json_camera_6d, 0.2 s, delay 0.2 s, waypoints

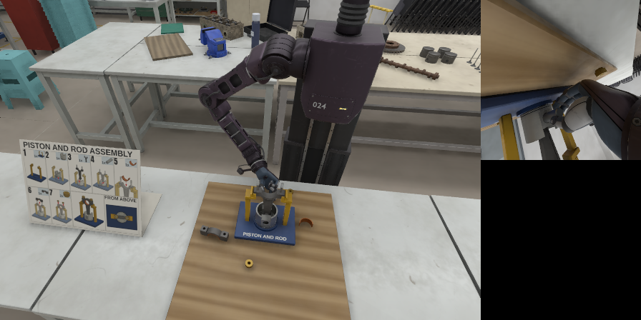R 96 137 925, -10 65 -75, 81 50 32, 10, tips 12 27 104, 21 49 105, 6 51 105, -9 36 47, -18 35 42. Base. Camera 789, 0 -74 -68
{"arm": {"position": [0.096, 0.137, 0.925], "rotation": [-0.581, 0.575, 0.575, 0.807, 0.496, 0.320], "gripper": 0.010, "thumb": [0.012, 0.027, 0.104], "index": [0.021, 0.049, 0.105], "middle": [0.006, 0.051, 0.105], "ring": [-0.009, 0.036, 0.047], "little": [-0.018, 0.035, 0.042]}, "base": [0.000, 0.000, 0.000]}

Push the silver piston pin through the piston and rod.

{"arm": {"position": [0.095, 0.144, 0.916], "rotation": [-0.580, 0.566, 0.586, 0.808, 0.495, 0.321], "gripper": 0.000, "thumb": [0.013, 0.045, 0.098], "index": [0.019, 0.042, 0.102], "middle": [0.005, 0.040, 0.100], "ring": [-0.008, 0.035, 0.047], "little": [-0.018, 0.034, 0.043]}, "base": [0.000, 0.000, 0.000]}
